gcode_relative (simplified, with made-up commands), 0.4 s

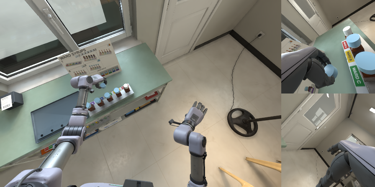R 390 -304 244, 37 -38 -85, 75 -42 52, 96, tips 15 -12 123, 26 105 124, 5 106 125, -16 106 122, -40 102 103. L 565 356 119, 0 0 -100, -84 54 0, 35, tips 14 -23 124, 23 -72 125, 5 -73 125, -12 -42 56, -28 -40 51. Base. Camera 216 6 916, 36 4 -93, 10 -99 0

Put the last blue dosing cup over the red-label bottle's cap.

T2 G91 G1 X28.3 Y-98.8 Z38.4 A0.1 B0.0 C-20.1 S19.9
